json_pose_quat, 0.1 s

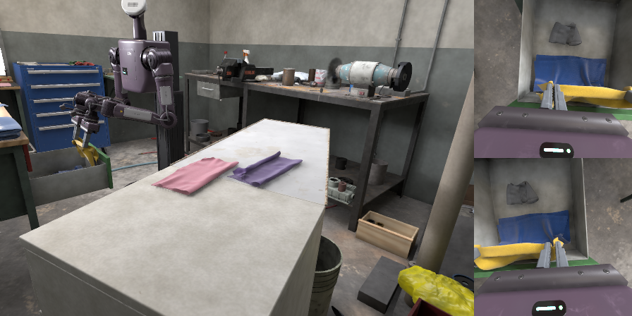R 419 -92 689, 31 -2 -95, -6 -100 0, 9. L 430 76 689, 31 -2 -95, -6 -100 0, 3. Base. Camera 915 1586 1160, -68 -65 -34, -70 71 4
{"right": {"position": [0.419, -0.092, 0.689], "rotation": [0.003, 0.987, -0.032, 0.158], "gripper": 0.009}, "left": {"position": [0.430, 0.076, 0.689], "rotation": [0.006, 0.987, -0.031, 0.160], "gripper": 0.003}, "base": [0.000, 0.000, 0.000]}

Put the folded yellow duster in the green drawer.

{"right": {"position": [0.409, -0.092, 0.673], "rotation": [0.005, 0.990, -0.032, 0.138], "gripper": 0.006}, "left": {"position": [0.421, 0.076, 0.673], "rotation": [0.002, 0.990, -0.032, 0.138], "gripper": 0.002}}
